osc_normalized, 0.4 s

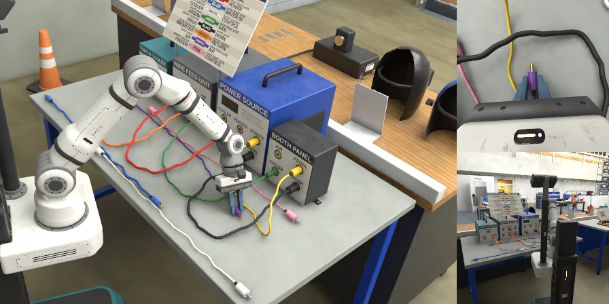R 595 -146 15, 2 -40 -92, -100 -5 0, 19. Base. Camera 35 -1289 1162, 33 74 -59, 93 -36 7

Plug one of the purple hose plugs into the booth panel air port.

[0.000, 0.001, 0.044, 0.000, 0.000, 0.000, 1.00, 0.000, 0.000, 0.000]
